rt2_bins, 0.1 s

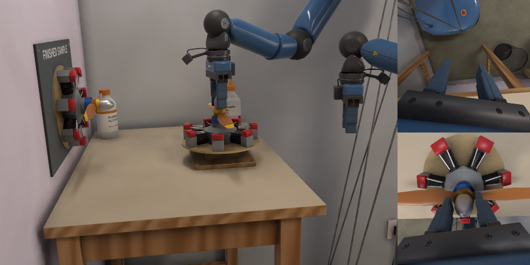R 574 33 171, 0 0 -100, 14 -99 0, 42. L 220 130 101, 0 0 -100, 30 95 0, 49. Base. Camera 765 1231 396, -10 -96 -25, -99 12 -4

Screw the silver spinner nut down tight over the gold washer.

0 127 128 128 128 128 130 249 128 128 128 128 128 128 121 128 128 128
